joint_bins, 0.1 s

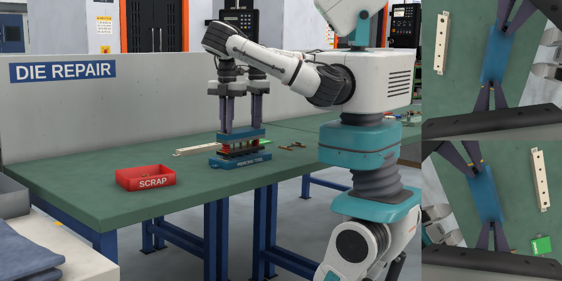R joints 95 12 -83 87 -86 99 -162, 449 -5 133, 0 -1 -100, 85 -53 0, 12. L joints 118 31 -115 97 113 -79 163, 467 143 134, 0 0 -100, -97 -25 0, 12. Torso joints 375. Base. Camera -593 1431 448, 65 -73 -21, -75 -66 1

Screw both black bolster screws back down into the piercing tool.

129 128 127 128 129 127 170 16 123 130 134 128 124 124 87 16 128 128 128 128
